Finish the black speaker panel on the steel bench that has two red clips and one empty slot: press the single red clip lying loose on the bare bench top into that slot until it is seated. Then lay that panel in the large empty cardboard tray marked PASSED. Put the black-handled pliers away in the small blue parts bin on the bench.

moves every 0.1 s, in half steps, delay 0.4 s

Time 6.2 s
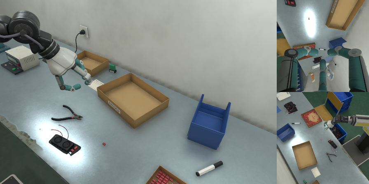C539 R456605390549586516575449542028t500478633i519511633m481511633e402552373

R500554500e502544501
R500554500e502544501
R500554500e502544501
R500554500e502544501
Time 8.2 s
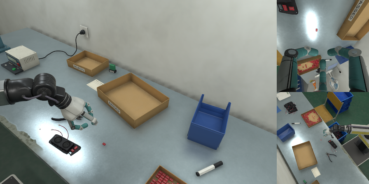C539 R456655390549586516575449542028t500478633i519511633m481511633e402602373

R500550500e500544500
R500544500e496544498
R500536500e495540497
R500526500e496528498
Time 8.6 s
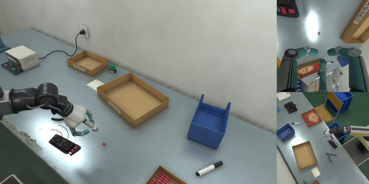C539 R456665390549586516575449542028t500478633i519511633m481511633e402612373

R500516500e500516500
R500508500e500508500
hold
hold
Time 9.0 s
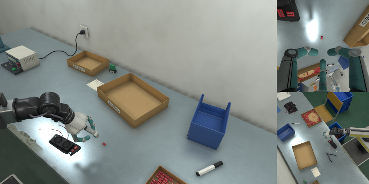C539 R456674390550585516575448542028t500478633i519511633m481511633e402622373

R507510504497500510500
R516522508495502522500
R524530510490502531500
R526530511489502535500
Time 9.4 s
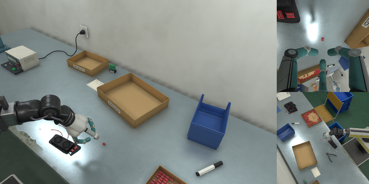C539 R456676390550585516574448542028t500478633i519511633m481511633e402624373

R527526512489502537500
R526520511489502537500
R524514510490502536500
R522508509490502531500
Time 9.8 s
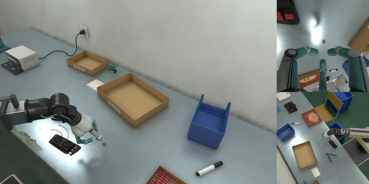C539 R458680391539591512581460543028t500478633i519511633m481511633e411624376

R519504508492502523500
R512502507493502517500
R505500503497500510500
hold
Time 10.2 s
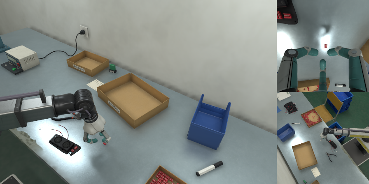C539 R463685394513599504589486544028t500478633i519511633m481511633e432624383

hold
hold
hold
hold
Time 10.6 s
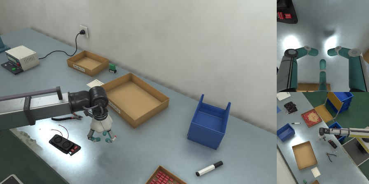C539 R465686395500600500590500543028t500478633i519511633m481511633e442624387

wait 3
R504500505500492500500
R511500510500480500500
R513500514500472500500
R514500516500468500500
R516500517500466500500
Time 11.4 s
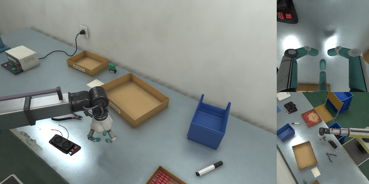C539 R465686395500600500590500543028t500478633i519511633m481511633e442624387

R517500518500466500500
R516500517500466500500
R516500517500466500500
R516500517500466500500
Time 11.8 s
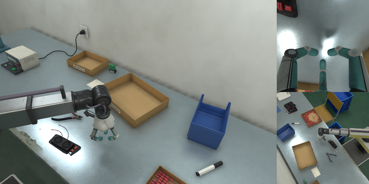C539 R468686397500600500581500559028t500478633i519511633m481511633e445624389

R516500517501466498500
R516500517501466498500
R516500517500466500500
R514500516500470500500
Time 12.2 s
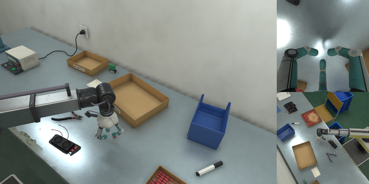C539 R471686401500600500566500576028t500478633i519511633m481511633e449624393

R513500514500474500500
R511500510500480500500
R507500508500484500500
hold
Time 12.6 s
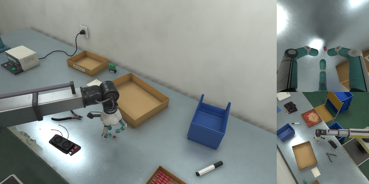C539 R475686405500600500541500591028t500478633i519511633m481511633e452624396

hold
hold
hold
hold
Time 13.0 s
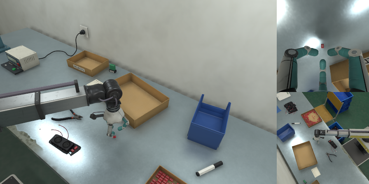C539 R477686407500600500526500596028t500478633i519511633m481511633e454624398

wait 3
R504500497500502500500
R505500496500504500500
R505500496500504500500
hold
R500500500
hold
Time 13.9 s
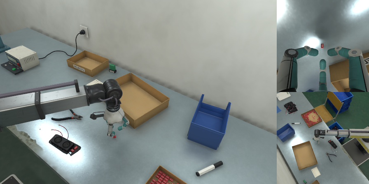C539 R477686407500600500526500597028t500478633i519511633m481511633e454624398

hold
R500510500e500510500
R500528500e500528500
R500542500e500542500
R500544500e500544500
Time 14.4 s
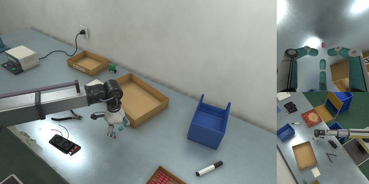C539 R478686407500600500528500596028t500478633i519511633m481511633e455624398

R500534500e500536500
R500518500e500518500
hold
hold
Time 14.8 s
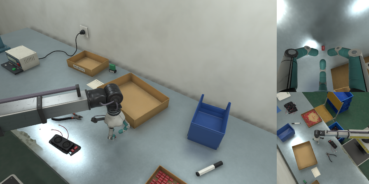C539 R478692407500600500528500596028t500478633i519511633m481511633e455629398

hold
hold
hold
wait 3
R500506500e500506500
